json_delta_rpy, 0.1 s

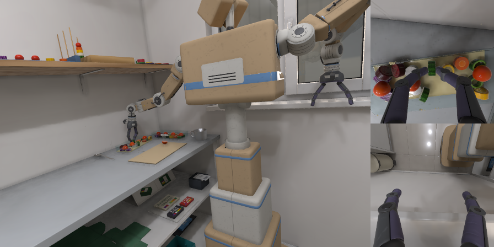R 248 -381 227, 0 0 -100, 0 100 0, 126, tips 0 -74 146, 0 74 147. L -21 798 45, -3 17 -98, 99 14 -1, 12, tips 0 14 146, 0 -15 147. Base. Camera -919 -366 381, 79 59 -18, 57 -81 -12

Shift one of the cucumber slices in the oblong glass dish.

{"left": {"position": {"x": 0.6, "y": -2.3, "z": 0.2}, "rotation": {"roll": 0.0, "pitch": 0.1, "yaw": -3.8}, "grip": 0.00}}
